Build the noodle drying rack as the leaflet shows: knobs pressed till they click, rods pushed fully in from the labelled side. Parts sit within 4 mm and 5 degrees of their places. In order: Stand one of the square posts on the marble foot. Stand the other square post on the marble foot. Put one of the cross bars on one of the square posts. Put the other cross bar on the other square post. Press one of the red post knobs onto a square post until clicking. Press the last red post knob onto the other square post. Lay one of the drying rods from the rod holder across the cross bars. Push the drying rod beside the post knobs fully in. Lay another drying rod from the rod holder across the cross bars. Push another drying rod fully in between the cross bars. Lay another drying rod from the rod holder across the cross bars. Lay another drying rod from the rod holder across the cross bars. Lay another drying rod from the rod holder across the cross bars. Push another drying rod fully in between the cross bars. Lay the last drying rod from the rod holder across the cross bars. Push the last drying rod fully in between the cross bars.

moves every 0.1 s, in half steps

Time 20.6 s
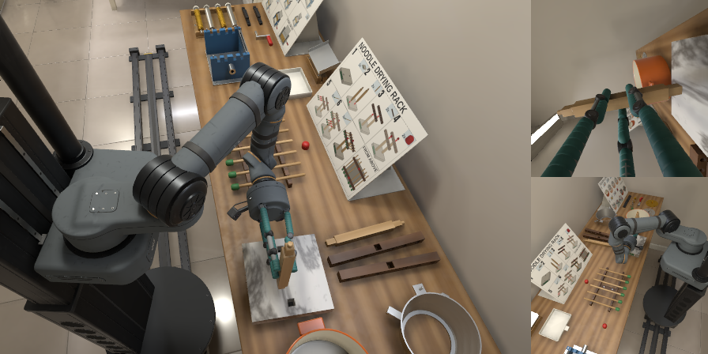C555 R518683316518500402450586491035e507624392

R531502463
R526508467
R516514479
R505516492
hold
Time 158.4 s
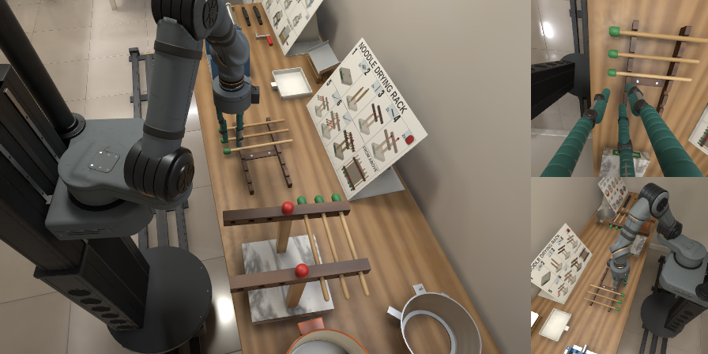C555 R484698424500600499544501590038e472578389

R465544525500472500500
R476546518502478501500
R486548510502488501500
R493538503503494499500e501528513
R497524501
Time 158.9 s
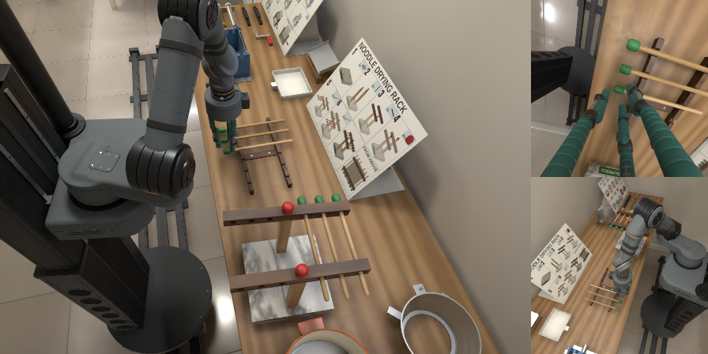C555 R479709428500600499528501596038e470586399

R500510500
hold
hold
R500500500
hold
hold
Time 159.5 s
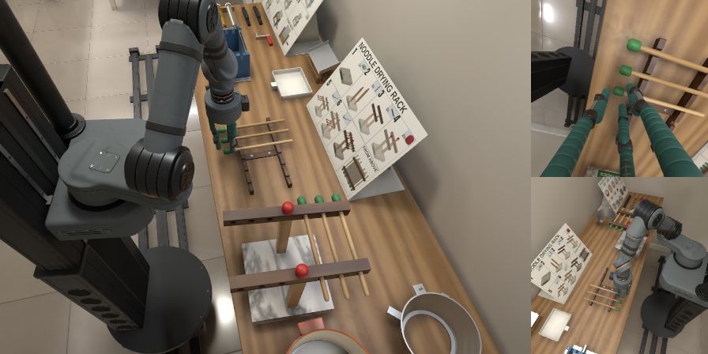C555 R479711428500600500528500596038e470587399

R499512497
R499524494
R500530496
R499530497
R500524500
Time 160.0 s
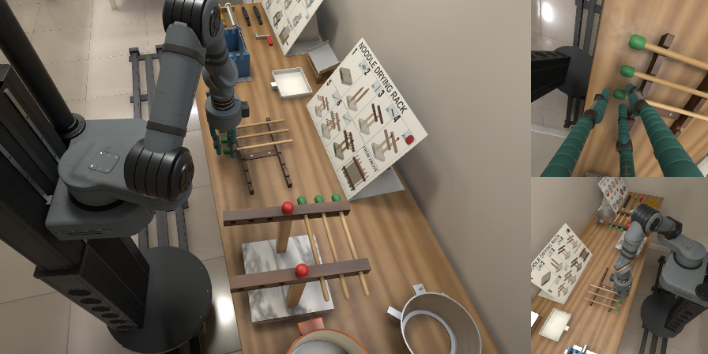C555 R478718427500600499528501596038e471591402

R500516500500498500500
R500508500
R500502500500500500500
hold
R500500500500500500462
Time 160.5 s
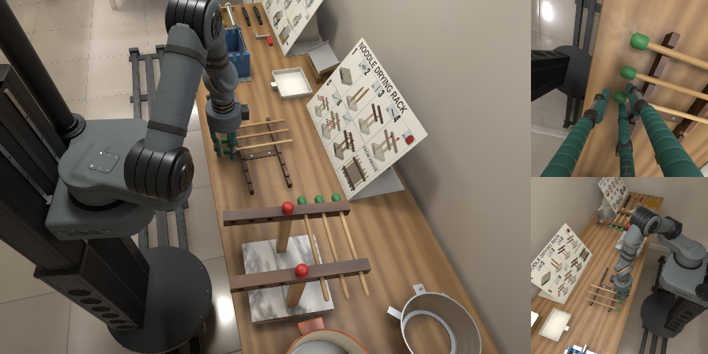C555 R478720427500600499528501596038e471592403

hold
hold
hold
hold
hold
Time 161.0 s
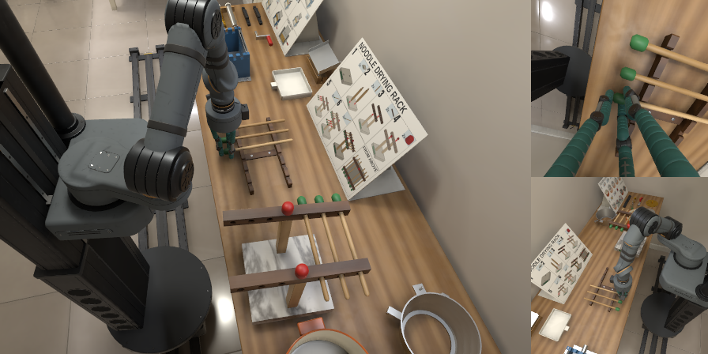C555 R478720427500600499527500596024e471593403

hold
hold
hold
hold
R500474496
R502446497500504500500
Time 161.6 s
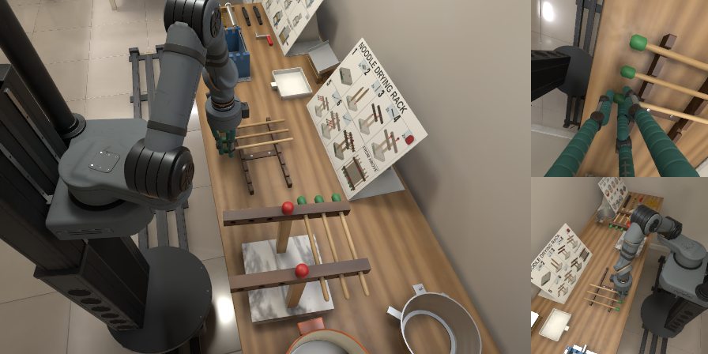C555 R478716427500600500528500596023e471591402

R505430496500516500500
R507430493499528502500
R510438495497534501500
R513446494498536499500
R510450495500538500500
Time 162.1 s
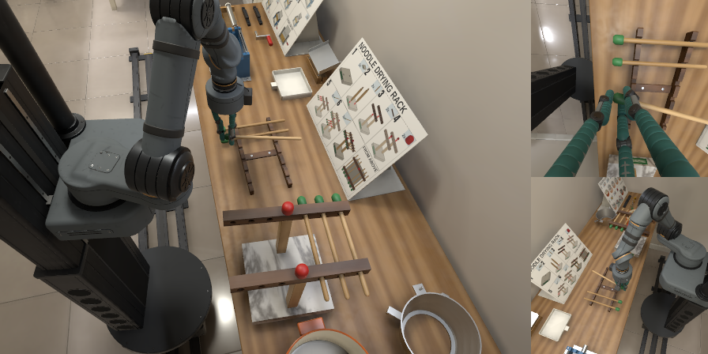C555 R481700426500600500550500586023e470580391

R510452492500538500500
R513456491500538500500
R514460493497538501500
R514462493497536501500
R514464493500536500500
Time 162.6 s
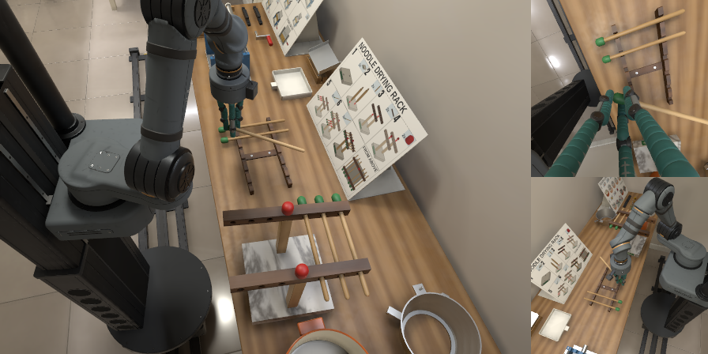C555 R485687423499600500580501560023e470574383

R514468490500538500500
R515470488500538500500
R516472489500536500500
R516472489498536499500
R516472486498538499500
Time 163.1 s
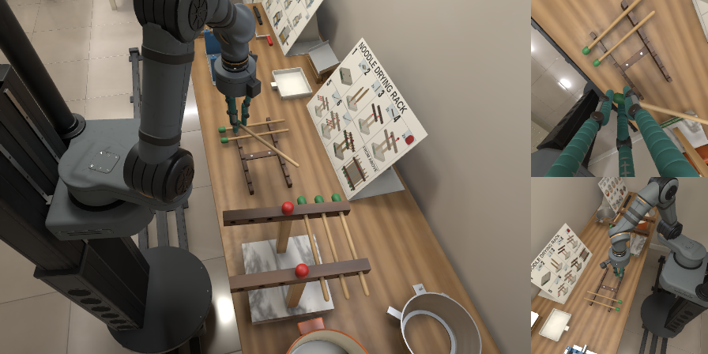C555 R488679420499600500595500532023e469571376

R516472482500538500500
R517474478500536500500
R519474474500536500500
R521476468500538500500
R521476464500536500500
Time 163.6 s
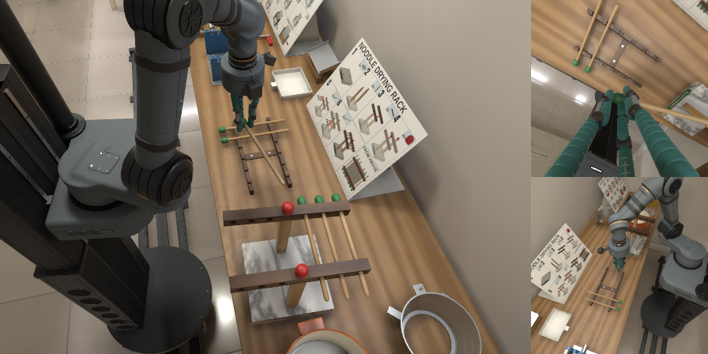C555 R494671413500600501600501492023e469568368

R520478461498534499500
R519480462497532501500
R517484463499528502500
R515488462500520500500
R511494464498510499500
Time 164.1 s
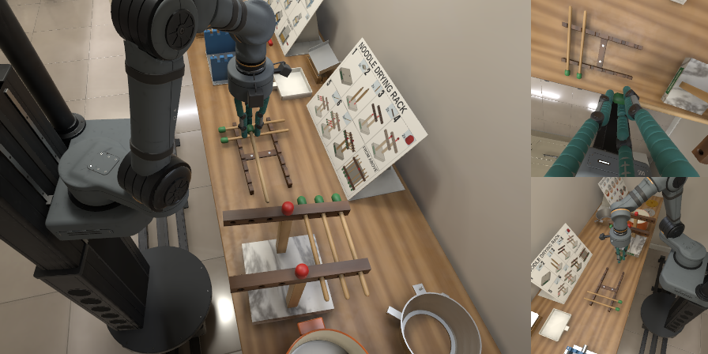C555 R498667402500600501595501468023e467566360

R507498474498504499500
R503500488
hold
hold
R500500500
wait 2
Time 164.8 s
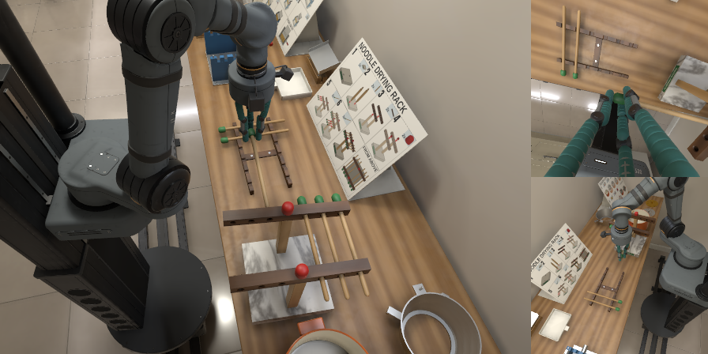C555 R499667400500600500594500467023e467566358

R499504490
R499506480
R501504472
R505500470497500501500
R506500473
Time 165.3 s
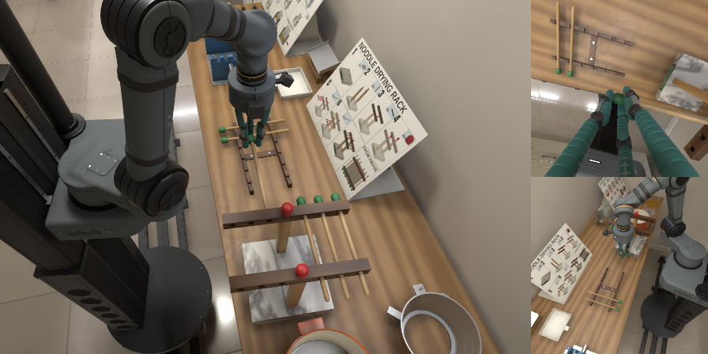C555 R499667394500600500594500467023e466565354

R504500479
R501500487
hold
hold
hold
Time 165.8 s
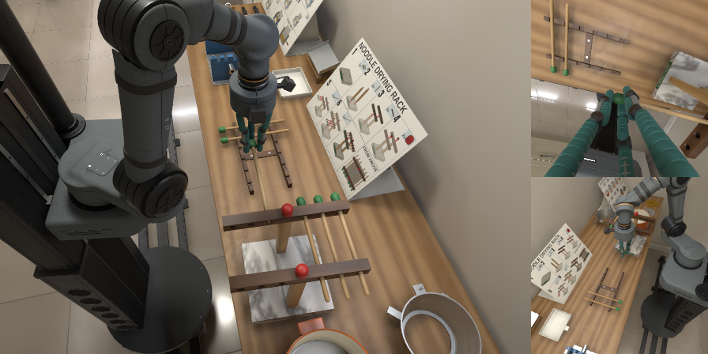C555 R500667391500600499594500467023e466565353

R506500475
R513500447
R516500427
R516500423
R514500430
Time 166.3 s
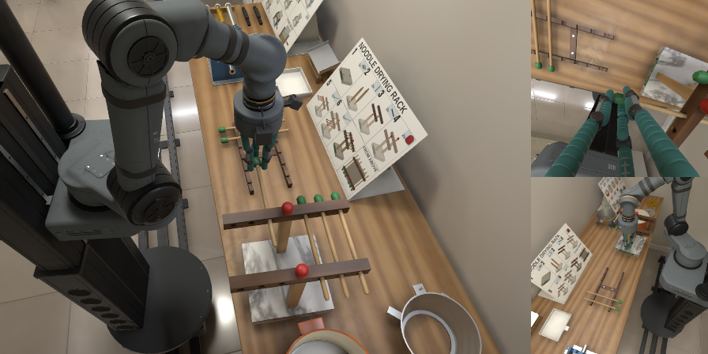C555 R503667375500600500594500467023e463565345

R513500439
R510500454
R507502471
R503502488
R500500496
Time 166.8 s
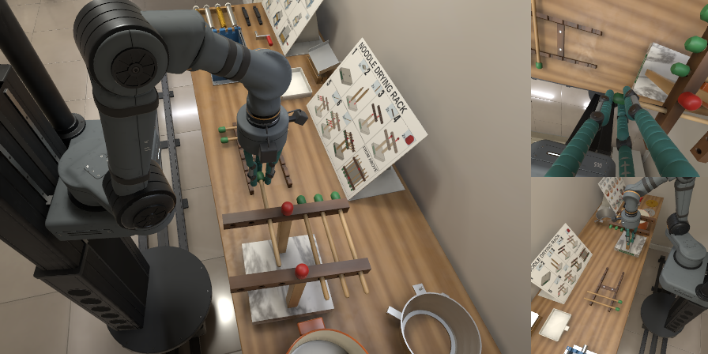C555 R505668366500600499594500467023e461564340

hold
hold
hold
R499500497
R497500493498500499500
R498500489
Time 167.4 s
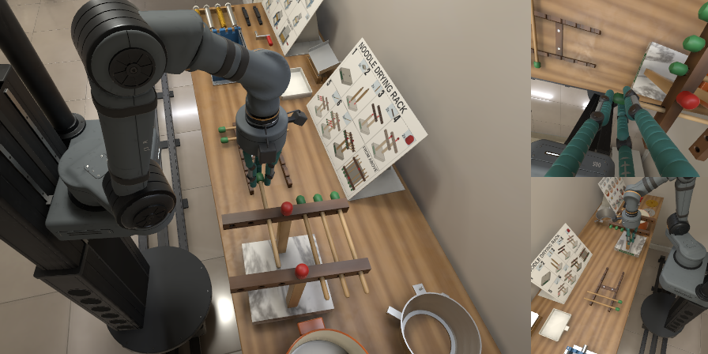C555 R505668365500600499594500467023e461564340

R498500489497500498500
R500500488
R502500489497502501500
R502498489
R502498489
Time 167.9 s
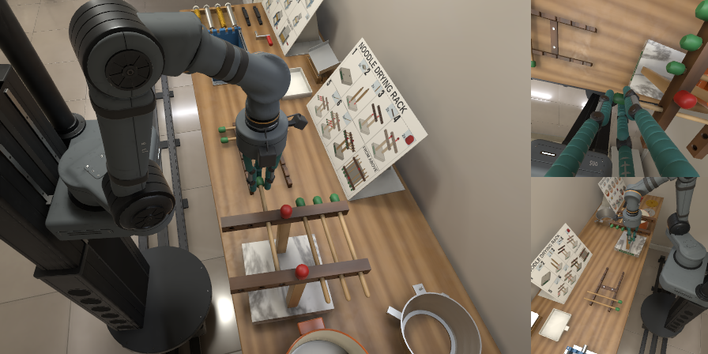C555 R505668362500600497594499467023e460564339

R502500489
R500500488
R502500489
R502500489
R502498489
